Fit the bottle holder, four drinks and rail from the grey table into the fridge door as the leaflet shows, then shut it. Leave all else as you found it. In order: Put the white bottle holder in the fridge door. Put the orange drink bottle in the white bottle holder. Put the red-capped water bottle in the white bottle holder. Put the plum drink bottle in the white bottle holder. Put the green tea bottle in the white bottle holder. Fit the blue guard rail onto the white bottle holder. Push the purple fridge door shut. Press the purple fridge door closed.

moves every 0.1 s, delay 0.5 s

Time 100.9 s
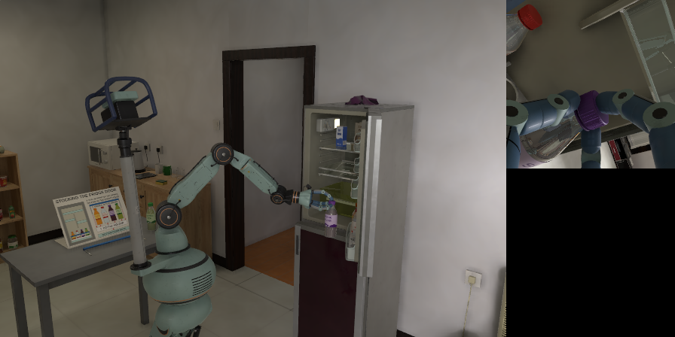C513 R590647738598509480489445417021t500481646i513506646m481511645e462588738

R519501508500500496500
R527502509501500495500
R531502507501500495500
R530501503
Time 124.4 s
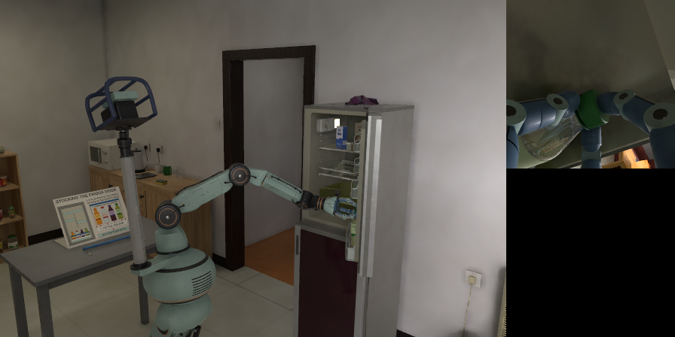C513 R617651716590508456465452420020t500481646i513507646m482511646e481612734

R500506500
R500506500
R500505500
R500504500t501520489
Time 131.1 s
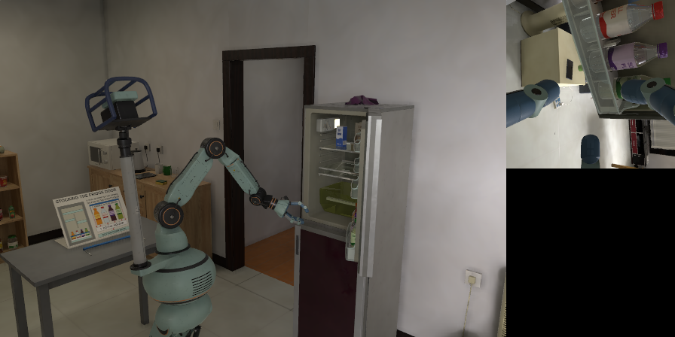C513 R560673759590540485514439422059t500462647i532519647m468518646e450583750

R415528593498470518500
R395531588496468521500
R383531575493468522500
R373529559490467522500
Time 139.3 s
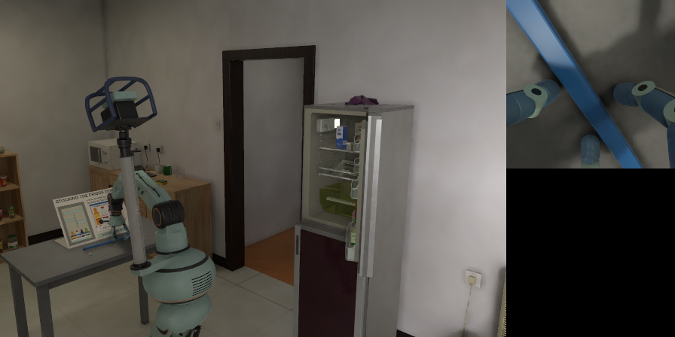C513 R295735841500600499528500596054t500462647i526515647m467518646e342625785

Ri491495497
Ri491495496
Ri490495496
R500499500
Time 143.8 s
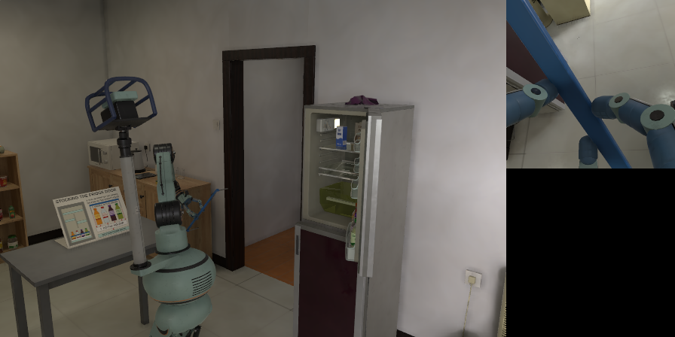C513 R417692827570559460429564471042t500462647i508505644m465517647e381596788

R542482497480485497500
R541483498480486497500
R540483498479486497500
R538483498479486497500
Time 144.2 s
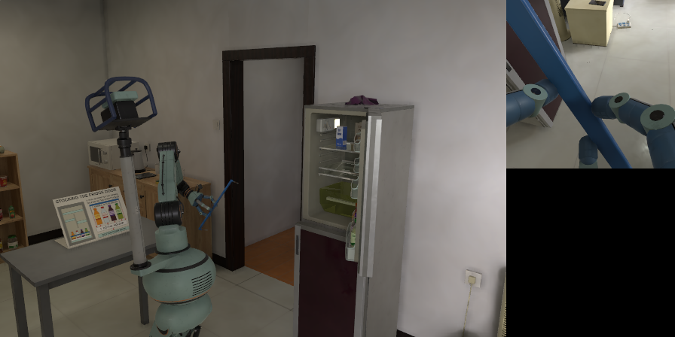C513 R436684826581546463442552438042t500462647i508505644m465517647e387594787

R538482498479487497500
R538482498479487497500
R538483498478487497500
R538483498478488497500
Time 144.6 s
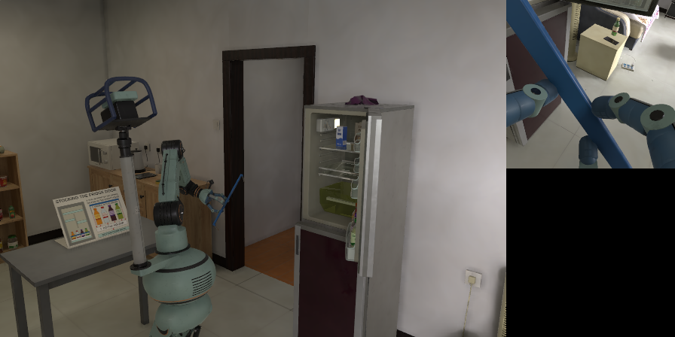C513 R457675825590531470461528412042t500462647i508505644m465517647e394591786

R538482499478488496500
R535482499479488496500
R532484498480489496500
R527486498483491496500
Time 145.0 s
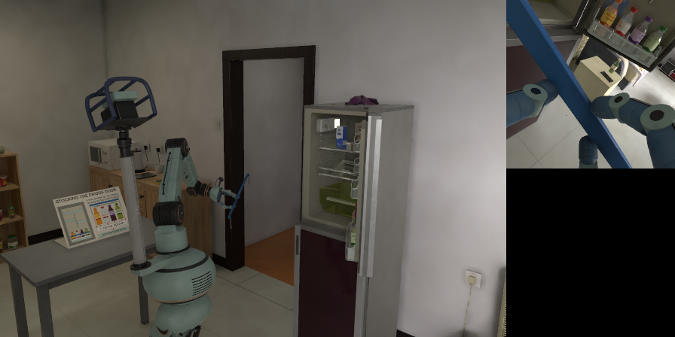C513 R472668824596520479478503403042t500461647i508505644m465517647e400588783

R522489498486493497500
R516492499489495498500
R510494499492496498500
R505497500
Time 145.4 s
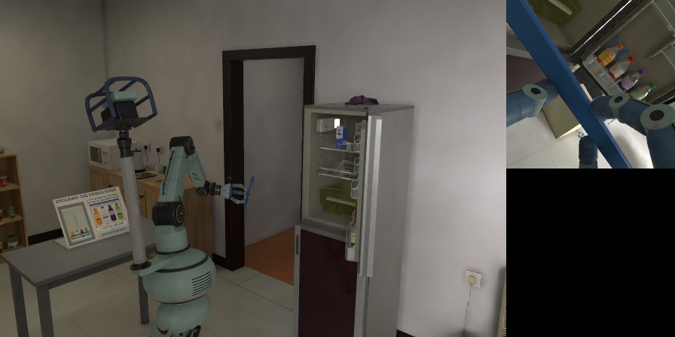C513 R488660824599510491494471405042t500461647i508505644m465517647e407585780

hold
hold
hold
B498499499
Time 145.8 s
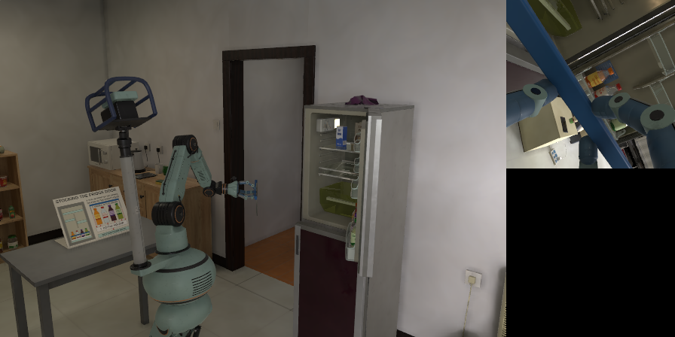C513 R499655824600504501503449414042t500461647i508505644m465517647e412583777

B491498496
B481496492
B470493488
B460490484
B453489481
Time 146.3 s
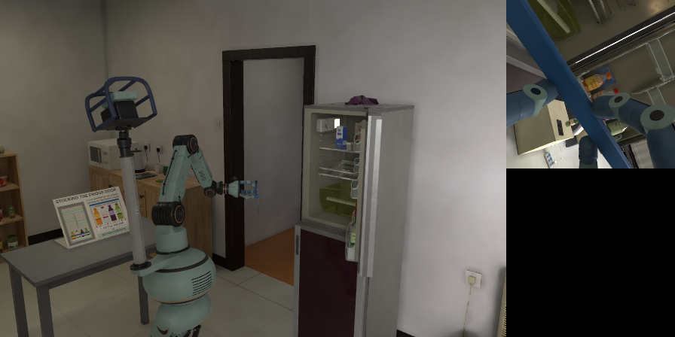C513 R500654824600503502503447415042t500461647i508505644m465517647e412583776

B447488478
B441487475
B437486473
B434485472
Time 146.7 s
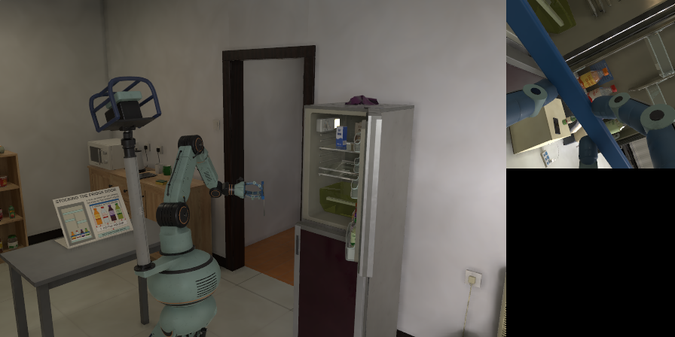C513 R511654816600503499501447415042t500461647i508505644m465517647e420583772

B435485473
B437486474
B439487475
B443487477
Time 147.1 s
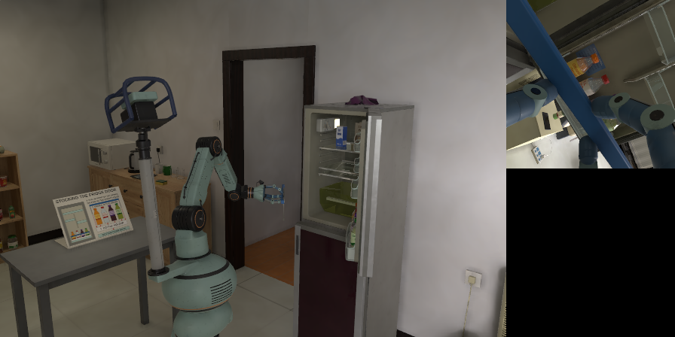C513 R539654796600503492495447415042t500461647i508505644m465517647e444583759

B449488479
B457490482
B466492485
B475494489
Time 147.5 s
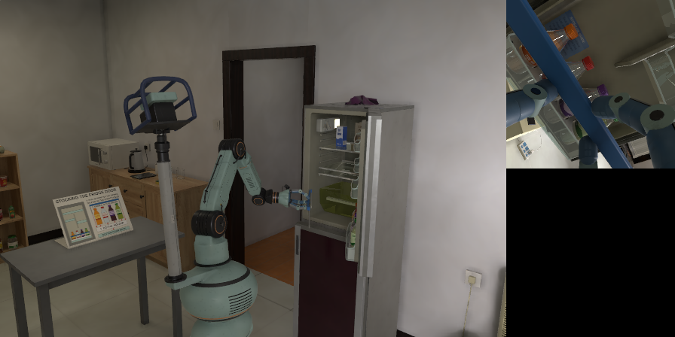C513 R571654770599503484488447416042t500461647i508505644m465517647e473583741

B485497493
B494499497
hold
hold
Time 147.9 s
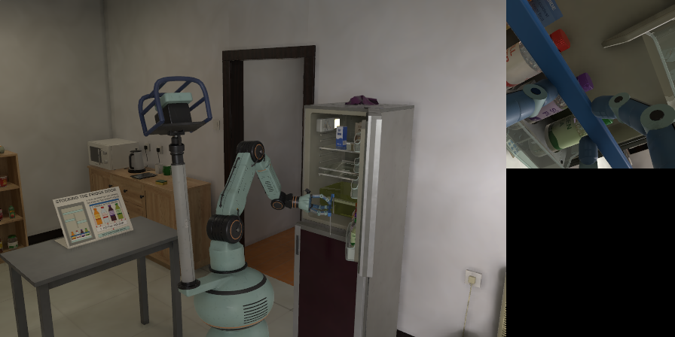C513 R593654748598503478483447417042t500461647i508505644m465517647e494583724

hold
hold
hold
hold
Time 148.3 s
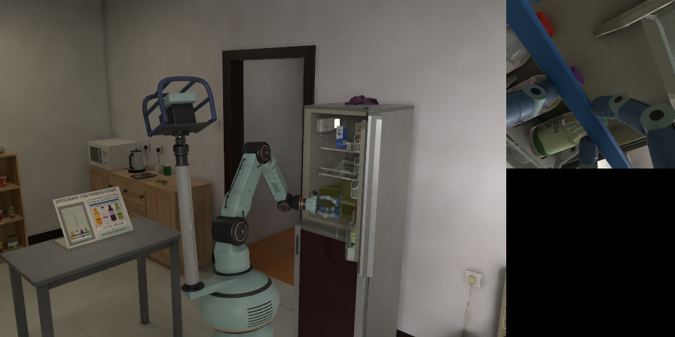C513 R598654742597503476481447417042t500461647i508505644m465517647e501583718

R501501500
R509505498
R517510495501501499500
R523513494502501498500
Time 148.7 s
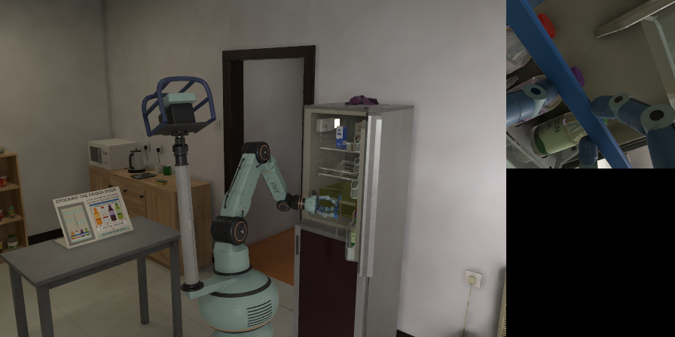C513 R598654742597503476481447417042t500461647i508505644m465517647e501583719

R525514494502501498500
R522511494
R518508494501500500500
R512507496501500500500
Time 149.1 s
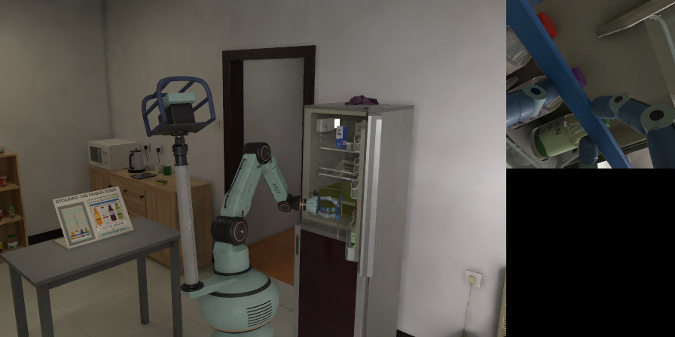C513 R600656742597503476481447417042t500461647i508505644m465517647e502584719

R507508498
R503506499
hold
hold
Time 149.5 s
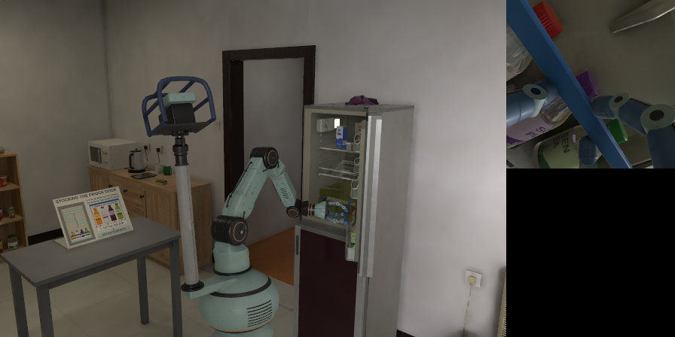C513 R611661739597502474479450416042t500461647i508505644m465517647e510589721

hold
R500502500
R500504500501500500500
R500504500
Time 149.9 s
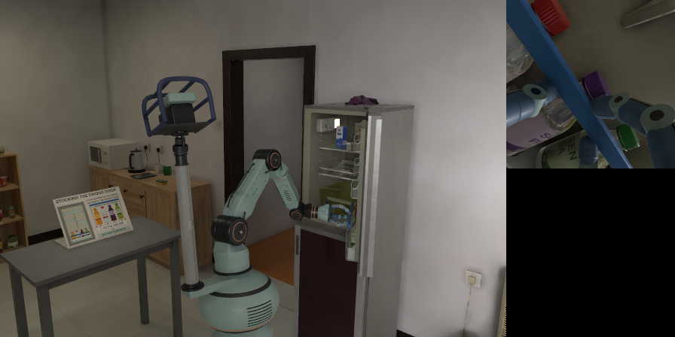C513 R613664738597502474479450416042t500461647i508505644m465517647e514592722

R499503499
R499503498
R500503498
R500504499
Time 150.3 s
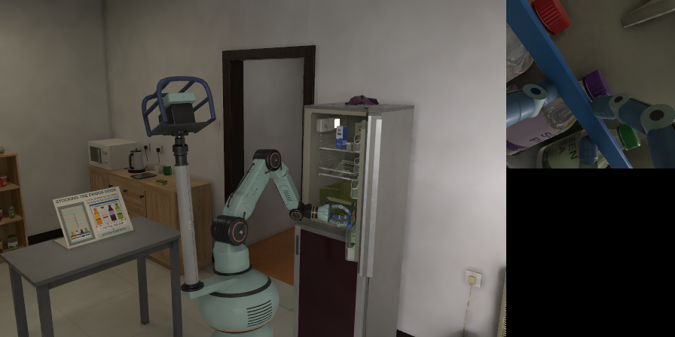C513 R613664738597502474479450416042t500461647i508505644m465517647e514592722

R500505500
R499504501500499499500
R498502501
R498501500500499500500
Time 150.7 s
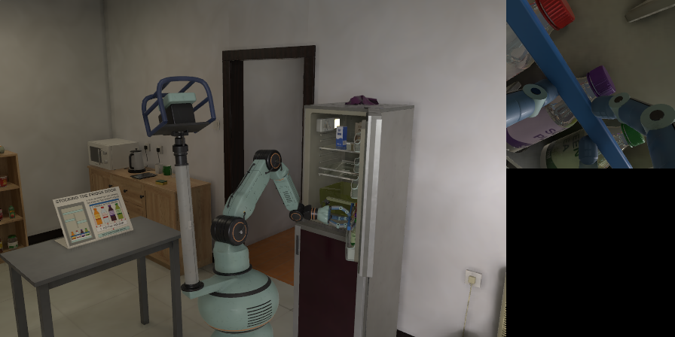C513 R613666738597502474479451416042t500461647i508505644m465517647e514593722

R499501500
hold
R502500501500501500500
R503500501500502500500
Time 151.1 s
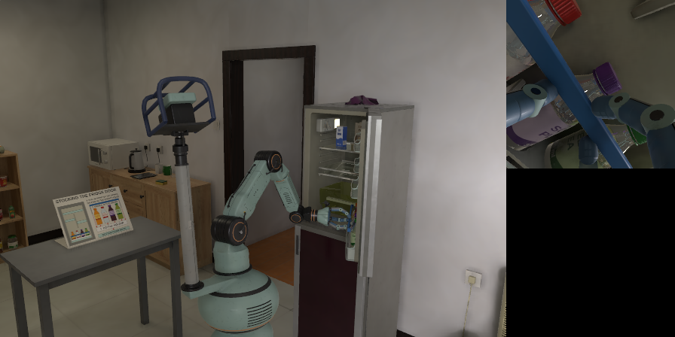C513 R613668738597501475479451415042t500461647i508505644m465517647e515594723

hold
hold
R499500500500499500500
R498501500499498500500
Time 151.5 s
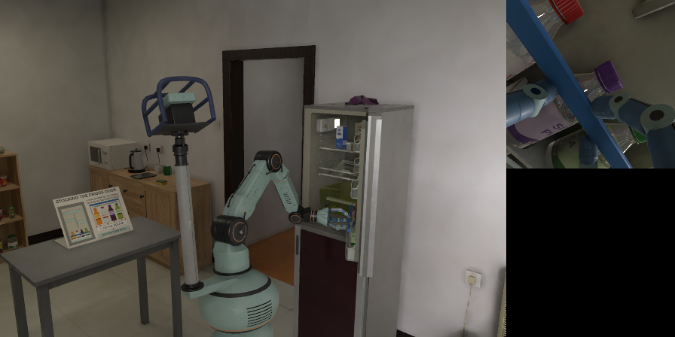C513 R613668738597501476480451415042t500461647i508505644m465517647e515594723

R498501500499498500500
R500500500500500500500
hold
R501501501500501500500
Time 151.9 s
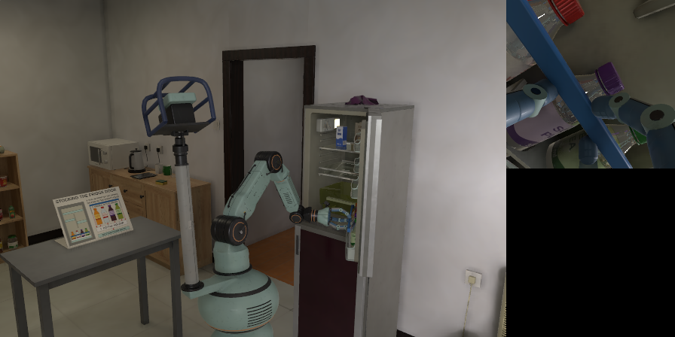C513 R613668738597501474478451416042t500461647i508505644m465517647e515595724

R501501501499501501500
hold
R500500500
hold
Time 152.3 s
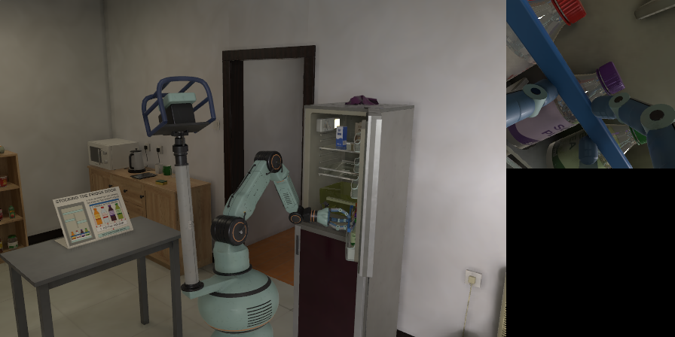C513 R613668738597501476479450416042t500461647i508505644m465517647e515594723

hold
R500501500
R500503500
R500505501499500500500
R501506501
R501506501
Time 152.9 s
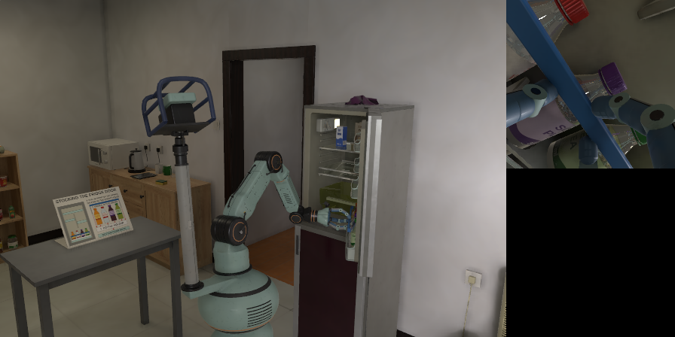C513 R613669738597502475479449416042t500461647i508505644m465517647e515595724

R500505500
R500505500
R500505500
R500506500
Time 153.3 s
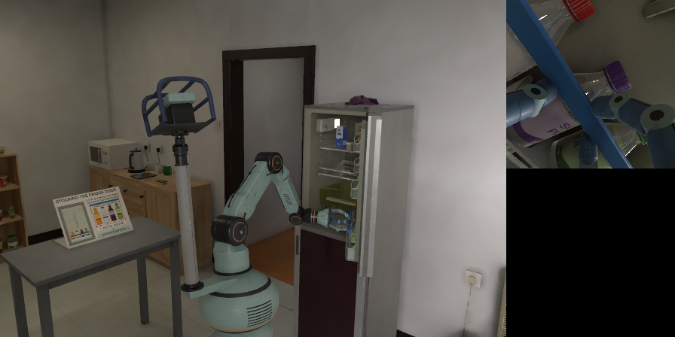C513 R613670738597502475479448417042t500461647i508505644m465517647e516596724

R500506500
R500505500
R500505500
R500506500
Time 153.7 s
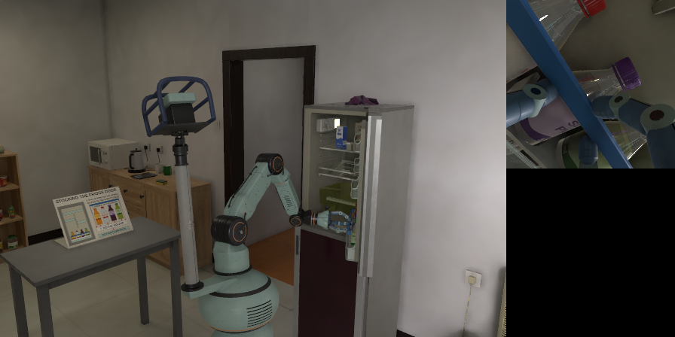C513 R613673739597502475479448417042t500461647i508505644m465517647e517597725

R500506500
R500506500
R500505500
R500505500
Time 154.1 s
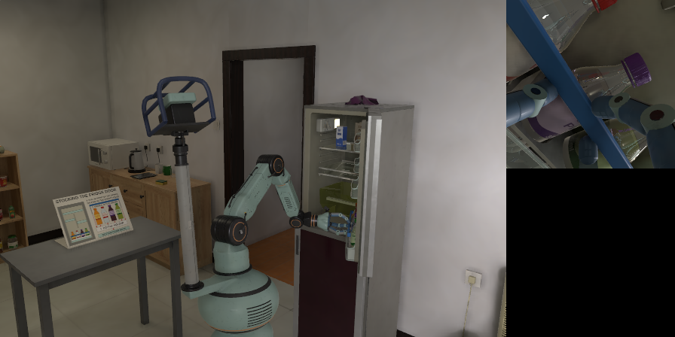C513 R613675739597502475479448417042t500461647i508505644m465517647e518599726

hold
R500499500
Rm502501500
hold
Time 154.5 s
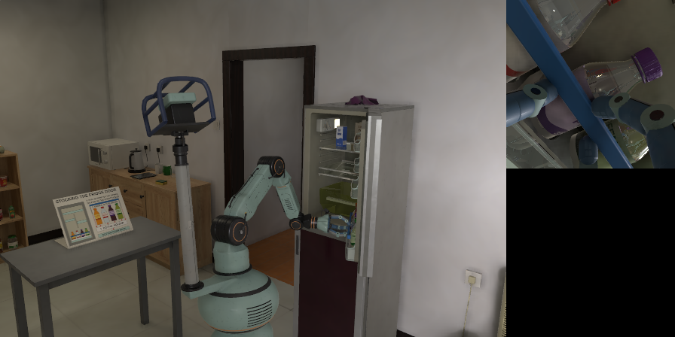C513 R613678739597502475479448417042t500461647i508505644m465517647e519601727

hold
hold
hold
Rt500501500i495497497
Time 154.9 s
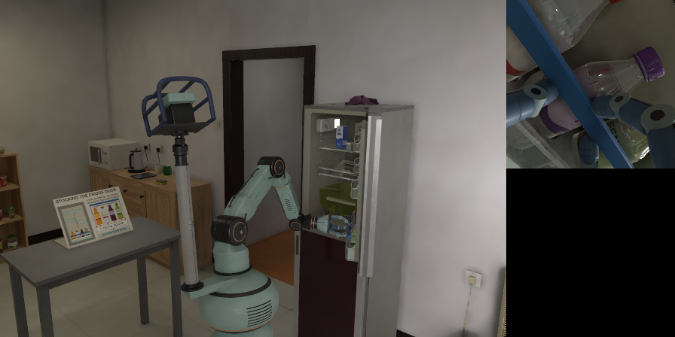C513 R613678739597502475479449417042t500462647i509505644m466518647e519601728

Rt500501500i498499499m501500500
Rt500499500i501501500m499501500
Rt500496500i503502500m497502500
Rt500494500i506503500m495504500
Rt500491500i522512501m493505500
Rt500494500i523513502m496504500
Rt500501500m501501500
R498500500t500506500m505498500
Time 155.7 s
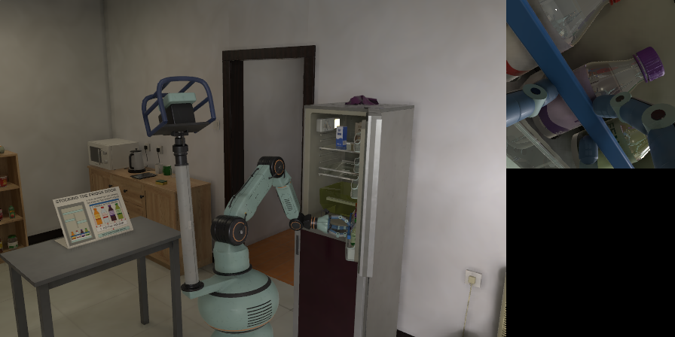C513 R613678739597502475479448417043t500461647i509506645m465518647e519601727

R492500502
R484500504i502501500
R475498507m503499499
R469496509
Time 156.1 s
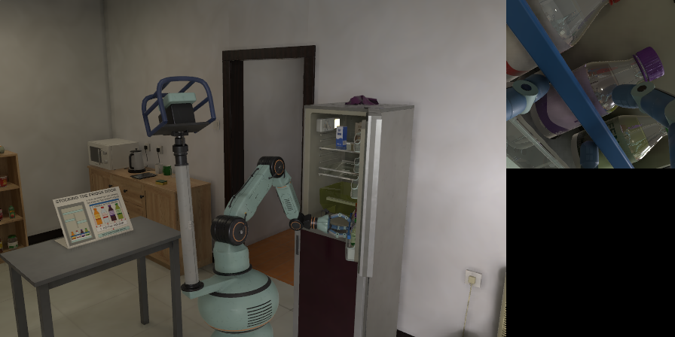C513 R613678739597502475479448417069t500453647i529516646m459522647e519601728

R464494510m501500500
R462492511
R466492510
R472492508
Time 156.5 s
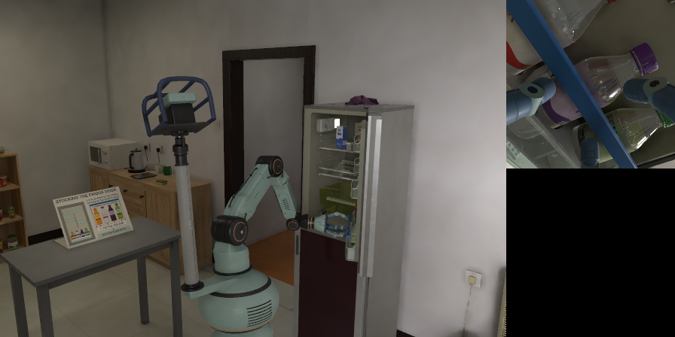C513 R608678740597502475479448417066t500459647i534520646m464520647e517601728

R480494506
R486496504
R493498502
hold
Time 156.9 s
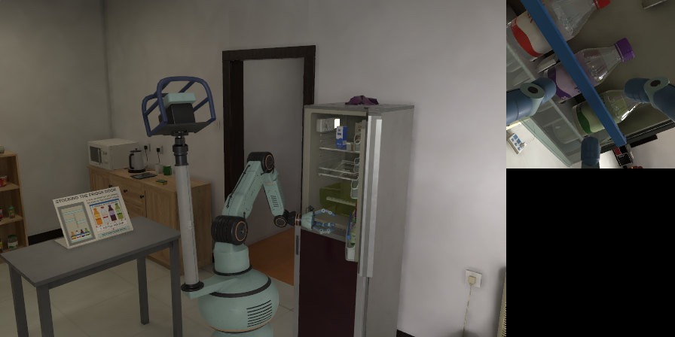C513 R592675744597502475480449417065t500459647i535520646m465520647e507597731

hold
hold
hold
R500502494502503501500t500494500i506504501m494504500
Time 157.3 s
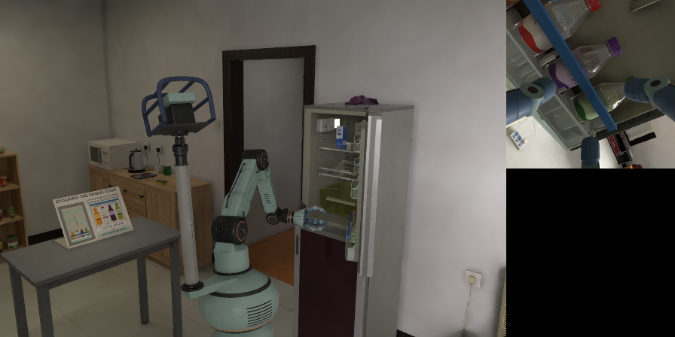C513 R584673746597502475479449417065t500459647i535520646m465520647e500594731

R499504488505506502500t500482500i517510501m484510500
R497505483508510503500t500471500i526515500m474515500
R495507478510513504500t500464499i530517500m471517500
R494509473512515504500t500476499i522513499m477513499
R493510470514518504500
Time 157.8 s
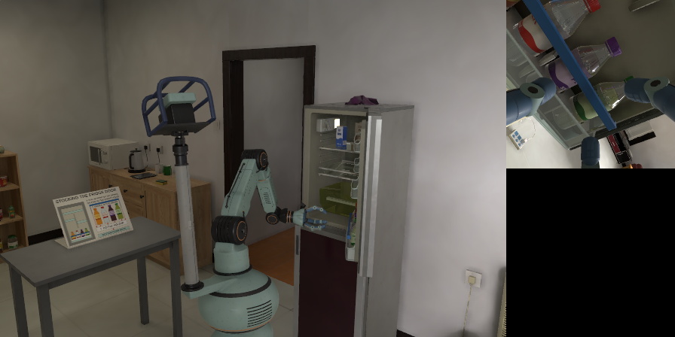C513 R584673746597502474479449417065t500459647i535520646m465520647e499594731

R492511468514519505500t500497499
R491511469514520505500t500499500
R490511469515521504500
R490511470514521504500
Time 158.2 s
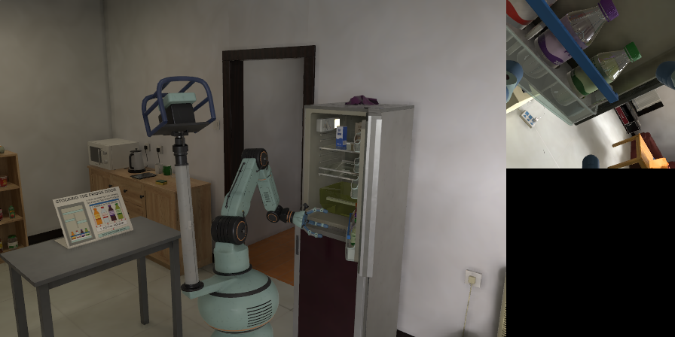C513 R583676737591511460468458415132t500424648i564537648m437537648e500592730

R490510470514521504500
R491510471514521504500
R491511472513521503500
R491511472513522503500
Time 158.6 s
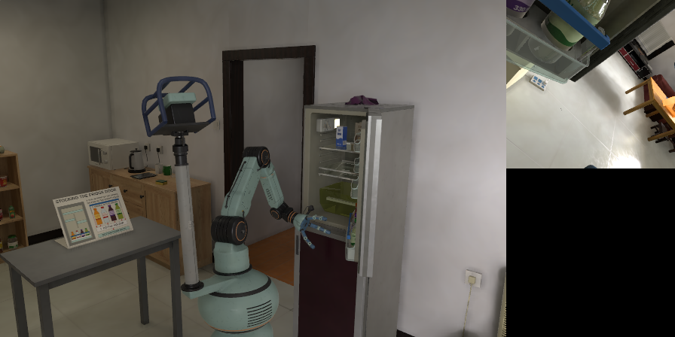C513 R579680724577525442449471419142t500418646i571541647m429541647e502590726

R491510473513522503500
R491510474513521502500
R492510474513522502500
R493510474512522502500
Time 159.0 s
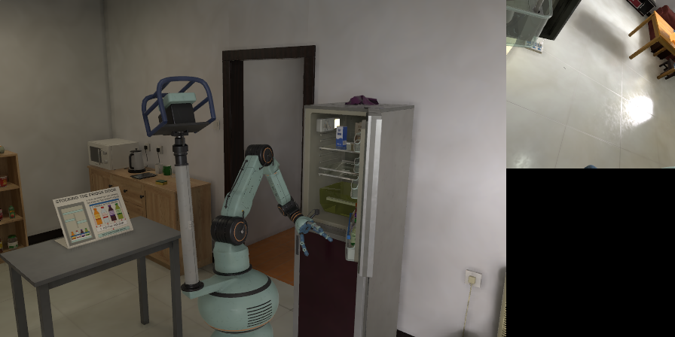C513 R574686711555543429427484434142t500418647i571541647m429541647e505586721

R493510475512522501500
R493509475512522501500
R495508475512522501500
R496508476511522501500
